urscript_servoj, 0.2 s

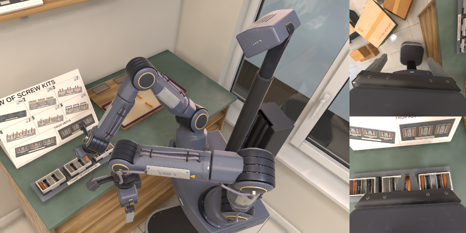R joints -17 45 -17 104 -70 45 127, 517 -283 86, 25 -53 -81, -91 -42 0, 10. L joints -25 19 0 90 -18 81 29, 429 118 318, 0 0 -100, 0 -100 0, 110. Torso joints 584. Base. Camera 535 535 1135, -33 -62 -71, -93 34 13
servoj([-0.3019, 0.7867, -0.2934, 1.8139, -1.2247, 0.7796, 2.2106]) # right
rq_move(232) # right
servoj([-0.4373, 0.3250, -0.0058, 1.5637, -0.3192, 1.4124, 0.5079]) # left
rq_move(0) # left
set_torso([0.584])
set_base([0.000, 0.000, 0.0000])

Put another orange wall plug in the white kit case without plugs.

servoj([-0.2988, 0.8101, -0.2948, 1.8031, -1.2252, 0.7778, 2.2147]) # right
rq_move(236) # right
set_base([0.000, 0.000, 0.0005])
